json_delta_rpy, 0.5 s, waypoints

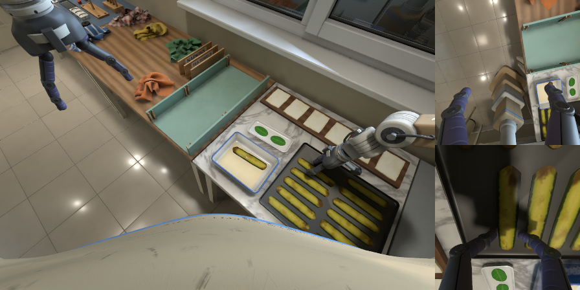R 348 -383 29, 12 13 -98, -71 70 0, 36, tips 0 -27 146, 0 26 147. L 378 269 397, 0 0 -100, 61 -79 0, 126, tips 0 75 146, 0 -74 147. Base. Head 0 60. Camera 83 -1 663, 50 0 -87, 0 -100 0

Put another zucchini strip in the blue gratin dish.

{"right": {"position": {"x": 0.3, "y": 0.2, "z": -10.4}, "rotation": {"roll": -0.1, "pitch": -0.1, "yaw": 0.0}, "thumb": {"thumb_x": 0.0, "thumb_y": 2.1, "thumb_z": -0.1}, "index": {"index_x": 0.0, "index_y": -1.4, "index_z": -0.6}}, "left": {"position": {"x": -0.1, "y": -0.2, "z": 0.3}}, "base": {"forward": 0.1, "left": 0.0, "turn_left": 0.0}, "head": {"pan": 0.0, "tilt": -0.1}}
